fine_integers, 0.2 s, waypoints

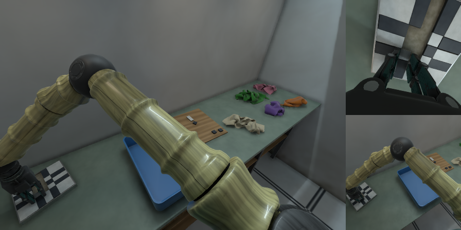R 719 262 43, 0 0 -100, 26 -97 0, 28. Base. Camera 122 -50 706, 66 -46 -60, -57 -82 0
71894,26182,4290,-31130,-4093,-44,2834,0,0,0

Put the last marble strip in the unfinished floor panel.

71903,26067,5441,-31160,-4081,-95,3518,0,2,0
